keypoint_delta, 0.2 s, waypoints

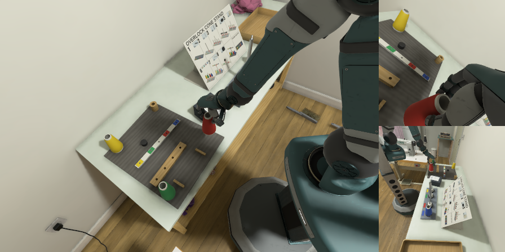R -1 644 453, 0 100 0, -74 0 67, 36, tips 15 20 124, 21 72 125, 4 70 125. Base. Camera 1636, -10 83 54, 99 11 0

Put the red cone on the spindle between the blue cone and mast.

R514453522487499509513499493t501506499i499497500m500498499 B500500500
